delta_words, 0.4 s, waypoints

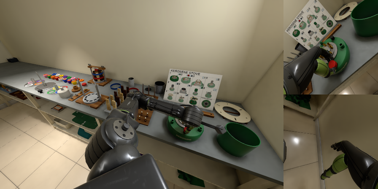R 317 926 -304, -1 97 -22, 88 12 46, 96, tips 15 -12 123, 21 106 124, 4 106 125, -13 107 122, -28 104 102. L 261 470 329, 0 100 1, -54 1 -84, 24, tips 15 -27 124, 24 -65 125, 6 -66 125, -10 -43 56, -22 -42 51. Base. Head 66 35. Camera 1437, 0 57 82, 100 0 0

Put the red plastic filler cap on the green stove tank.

R up 1 tipaway 0t500500500i500500500r500500500 L right 2 down 10 away 6 tipaway 0 close 14t502478493i498510497m500511496r500500500l501501501 B501500500
